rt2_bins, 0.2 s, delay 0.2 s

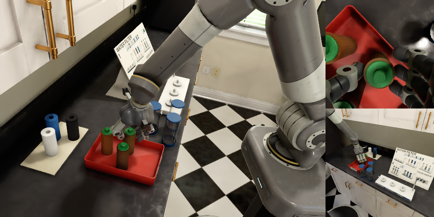R 525 -185 1014, 12 -23 -97, -88 -47 0, 42, tips 0 -34 176, 30 27 178, 0 31 178, -30 27 178. Camera 518 470 1640, -12 -79 -60, -99 4 14

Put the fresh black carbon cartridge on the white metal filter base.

0 128 128 128 128 128 128 160 128 127 128 128 131 128 128 130 128 128 131 128
